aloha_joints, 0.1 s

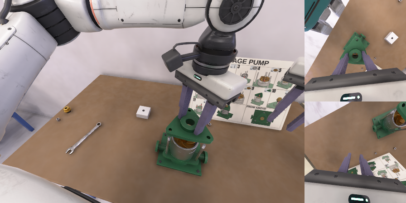R joints 106 45 -89 92 -78 102 -107, 483 -240 203, 0 0 -100, 42 91 0, 34. L joints 113 15 -91 98 113 -92 46, 385 5 207, 0 0 -100, 61 79 0, 53. Torso joints 355. Base. Head 21 43. Camera 148 30 480, 69 26 -68, 36 -93 0
[1.974, 0.258, -1.589, 1.706, 1.970, -1.600, 0.795, 0.42, 1.853, 0.783, -1.548, 1.603, -1.360, 1.787, -1.864, 0.27, 0.355, 0.000, 0.000, 0.000, 0.366, 0.743]

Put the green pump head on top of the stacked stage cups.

[1.951, 0.262, -1.602, 1.725, 1.946, -1.580, 0.803, 0.34, 1.853, 0.784, -1.548, 1.607, -1.360, 1.787, -1.861, 0.27, 0.355, 0.000, 0.000, 0.000, 0.365, 0.743]
